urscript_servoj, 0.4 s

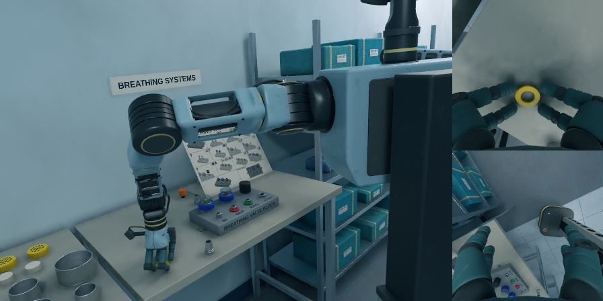R joints 102 61 -89 112 -80 99 45, 434 -241 295, 0 0 -100, -99 -13 0, 112, tips 19 -66 131, 19 66 131, -19 66 131, -19 -66 131. L joints 70 103 -116 96 -90 44 -20, 234 566 -7, 0 0 -100, 98 -20 0, 29, tips 19 23 109, 19 -23 109, -19 -23 109, -19 22 109. Torso joints 783. Base. Camera -569 444 525, 96 -11 -25, -13 -99 -9
servoj([1.7824, 1.0589, -1.5509, 1.9533, -1.3983, 1.7200, 0.7798]) # right
rq_move(0) # right
set_thumb([0.019, -0.066, 0.131]) # right
set_index([0.019, 0.066, 0.131]) # right
set_middle([-0.019, 0.066, 0.131]) # right
set_ring([-0.019, -0.066, 0.131]) # right
servoj([1.2201, 1.8062, -2.0324, 1.6842, -1.5707, 0.7636, -0.3404]) # left
rq_move(188) # left
set_thumb([0.019, 0.023, 0.109]) # left
set_index([0.019, -0.023, 0.109]) # left
set_middle([-0.019, -0.023, 0.109]) # left
set_ring([-0.019, 0.022, 0.109]) # left
set_torso([0.783])
set_base([0.000, 0.000, 0.0000])

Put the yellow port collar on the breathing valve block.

servoj([1.2194, 1.8047, -2.0337, 1.6836, -1.5713, 0.7611, -0.3392]) # left
rq_move(224) # left
set_thumb([0.019, 0.014, 0.109]) # left
set_index([0.019, -0.014, 0.109]) # left
set_middle([-0.019, -0.014, 0.109]) # left
set_ring([-0.019, 0.014, 0.109]) # left
set_base([0.000, 0.000, -0.0001])
